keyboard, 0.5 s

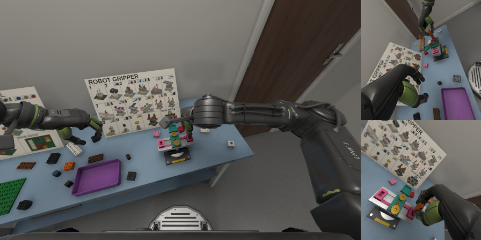R 29 408 310, 1 100 2, -24 -2 97, 13, tips 15 32 124, 24 60 125, 6 61 125, -10 42 56, -22 42 51. L -304 366 238, 0 100 0, -77 0 -64, 31, tips 15 -24 124, 24 -70 126, 6 -70 125, -10 -40 66, -21 -39 59. Base. Head 0 49. Camera 1403, 0 75 66, 100 0 0

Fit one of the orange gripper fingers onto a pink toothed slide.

R> d1 f6 k2 x13
